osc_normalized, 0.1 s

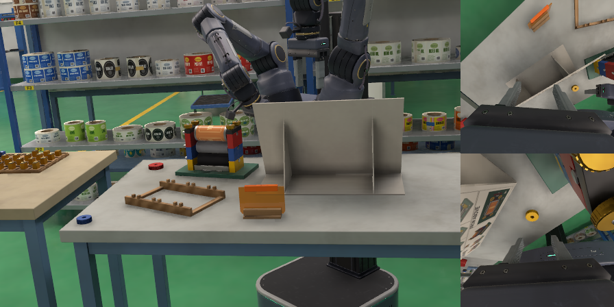R 323 91 137, -55 5 -83, -10 -99 0, 57. L 427 374 323, 0 0 -100, -1 -100 0, 66. Base. Camera 1567 1494 565, -58 -77 -26, -78 62 -8

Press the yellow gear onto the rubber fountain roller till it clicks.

[-0.030, 0.033, -0.133, 0.001, 0.024, 0.044, -0.05, 0.000, 0.000, 0.000, 0.000, 0.000, 0.000, -0.21, 0.000, 0.000, 0.000]
